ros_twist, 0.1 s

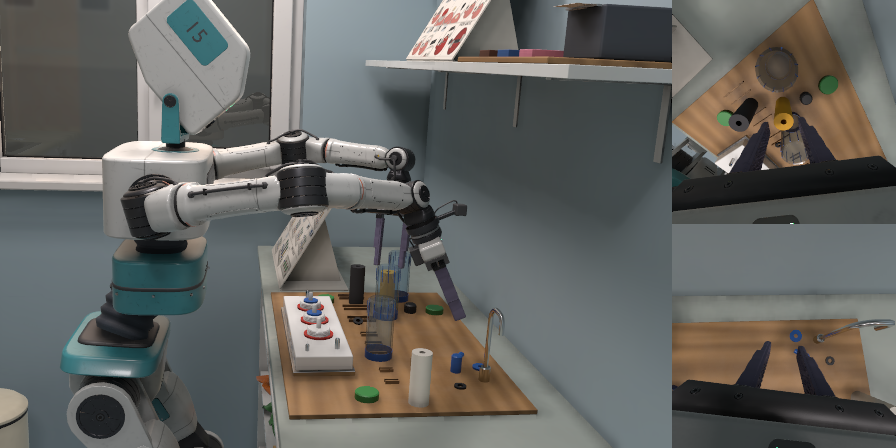R 671 -190 125, 43 -6 -90, -14 -99 0, 47. L 583 137 135, -8 -16 -98, 90 -43 0, 52. Base. Camera 252 -1618 619, 11 97 -22, 99 -10 5

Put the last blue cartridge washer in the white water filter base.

right_twist: {linear: {x: 0.142, y: -0.104, z: -0.130}, angular: {x: 0.01, y: -0.01, z: -0.12}}
right_gripper: {position: 0.047}
left_twist: {linear: {x: 0.000, y: 0.000, z: 0.000}, angular: {x: 0.00, y: 0.00, z: 0.00}}
left_gripper: {position: 0.052}
cmd_vel: {linear: {x: 0.000, y: 0.000}, angular: {z: 0.00}}
